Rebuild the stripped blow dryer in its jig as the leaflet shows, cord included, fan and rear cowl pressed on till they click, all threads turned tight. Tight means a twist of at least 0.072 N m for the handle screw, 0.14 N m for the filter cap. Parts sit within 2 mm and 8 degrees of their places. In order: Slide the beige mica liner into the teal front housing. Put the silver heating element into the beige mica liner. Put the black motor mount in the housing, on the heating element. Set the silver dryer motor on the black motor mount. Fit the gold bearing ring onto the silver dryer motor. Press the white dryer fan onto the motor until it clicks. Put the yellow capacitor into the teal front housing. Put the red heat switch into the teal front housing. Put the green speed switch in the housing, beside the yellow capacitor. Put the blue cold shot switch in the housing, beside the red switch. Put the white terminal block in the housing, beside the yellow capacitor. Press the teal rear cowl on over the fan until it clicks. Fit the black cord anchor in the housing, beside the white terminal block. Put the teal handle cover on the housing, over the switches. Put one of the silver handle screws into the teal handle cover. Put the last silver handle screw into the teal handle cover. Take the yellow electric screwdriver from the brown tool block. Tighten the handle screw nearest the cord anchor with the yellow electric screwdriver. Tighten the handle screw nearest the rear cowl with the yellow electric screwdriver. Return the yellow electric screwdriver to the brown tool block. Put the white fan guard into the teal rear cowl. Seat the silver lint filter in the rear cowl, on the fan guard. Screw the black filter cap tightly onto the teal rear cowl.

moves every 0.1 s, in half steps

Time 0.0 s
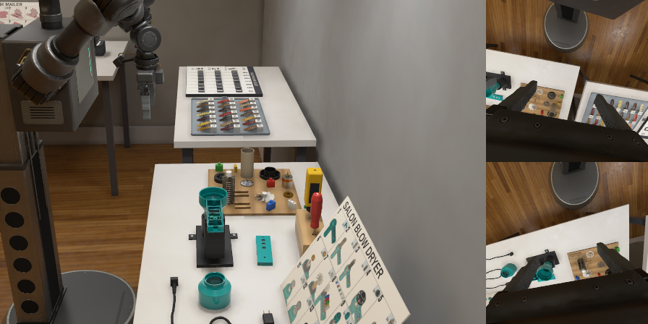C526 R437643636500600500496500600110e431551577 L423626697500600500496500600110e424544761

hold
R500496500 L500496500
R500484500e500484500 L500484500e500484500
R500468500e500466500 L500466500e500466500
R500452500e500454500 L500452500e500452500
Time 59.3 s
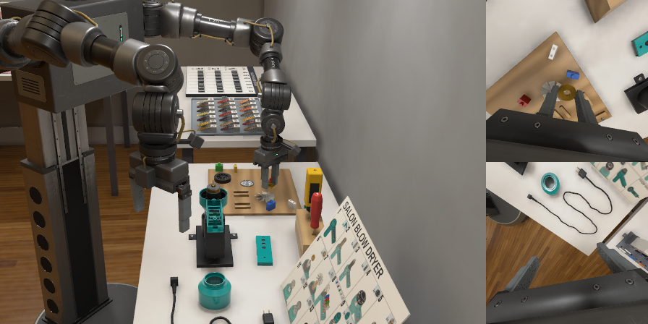C526 R466642483500600500580500440110e414562518 L526705640500600500429500429033e523600691

L429444426e497468439
L430444427
L430444427
L429442426501498502500
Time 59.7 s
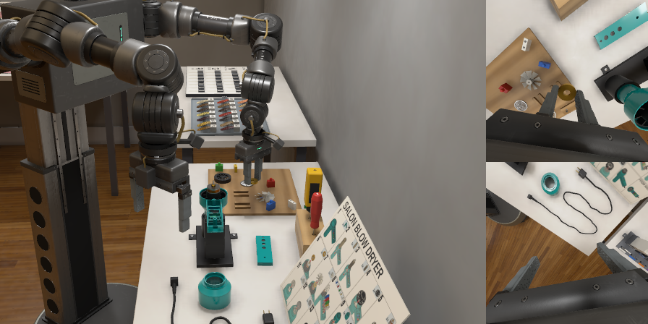C526 R466642483500600500580500440110e414562518 L512693626500600500430500429033e522594679

L429442426
L430444427
L430444427
Re500498500 L429442426e469460418
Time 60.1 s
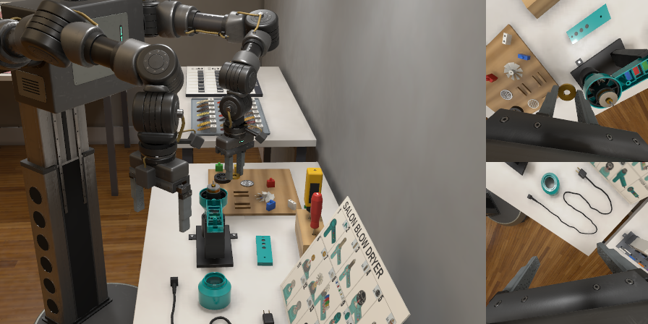C526 R466642483500600500580500440110e414562518 L498682611500600500430500428033e518589665

L430444427e461440414
L433448431500498500500e455444416
L447474447
L467502467
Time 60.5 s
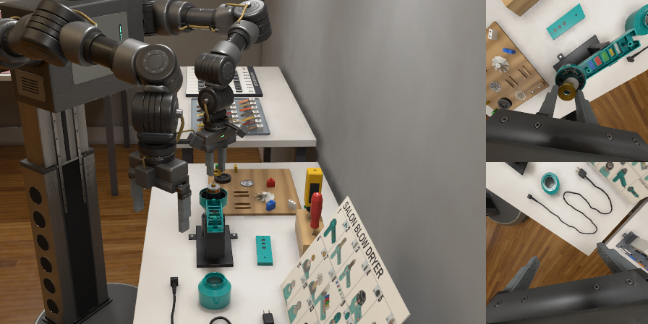C526 R466642483500600500580500440110e414561518 L486675599500600500431500428033e511579649

L487516488
L497512497
L503506501
L500504500
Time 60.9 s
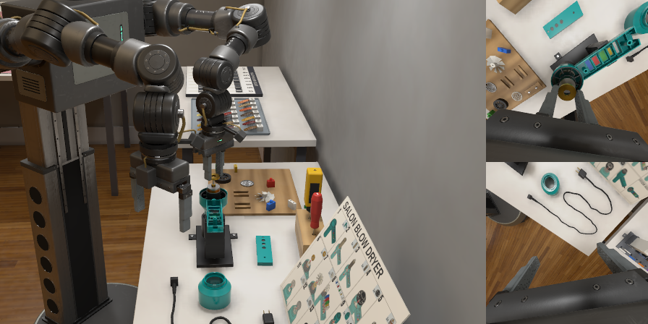C526 R466642483500600500580500440110e414561518 L486677598500600500431500428033e509581647

hold
hold
hold
hold
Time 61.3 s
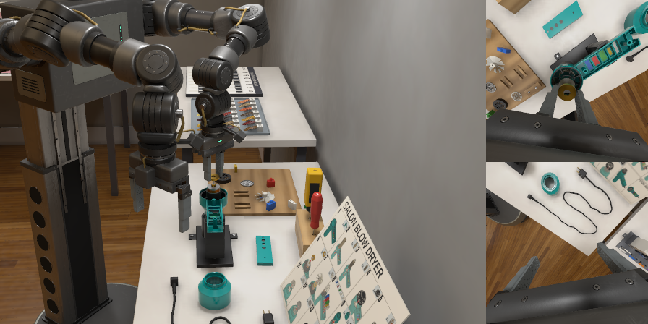C526 R466642483500600500580500440110e413561518 L486677598500600500431500428033e509582647

L501516502
L501532502503500501500
L500534500
L500524500
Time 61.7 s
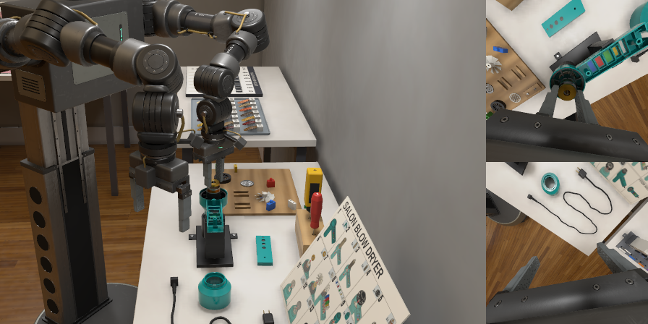C526 R466642483500600500580500440110e413561518 L486682598499600501431500428033e509585646

L500514500
L499508503
L498504501
hold
